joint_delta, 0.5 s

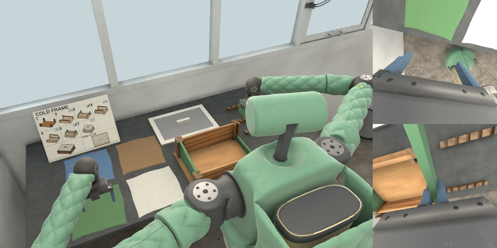R joints 96 64 -101 121 89 -85 57, 649 -314 212, 0 -1 -100, 0 -100 1, 12. L joints 89 109 -90 136 -90 89 -153, 395 570 233, 0 0 -100, 0 -100 0, 110. Torso joints 700. Base. Camera -419 497 1235, 72 -29 -63, -39 -92 -3

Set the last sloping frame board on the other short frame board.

R479489488564471520577488 L499499498500498498501500 T502 B500500500
